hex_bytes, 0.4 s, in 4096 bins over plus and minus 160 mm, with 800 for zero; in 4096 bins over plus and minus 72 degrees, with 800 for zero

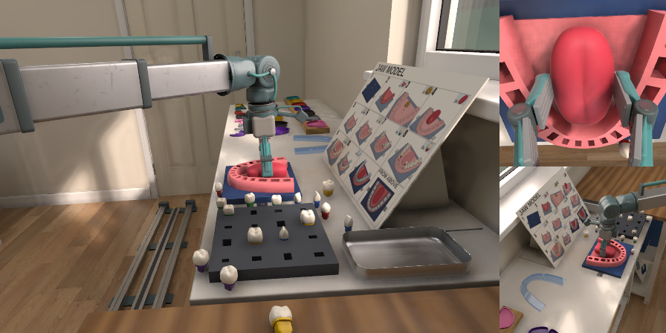R 22 292 752, 2 100 0, 2 0 -100, 55. Base. Camera 338, -2 36 93, 100 6 0

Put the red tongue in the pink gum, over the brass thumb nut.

8038018088007F8801865800800800
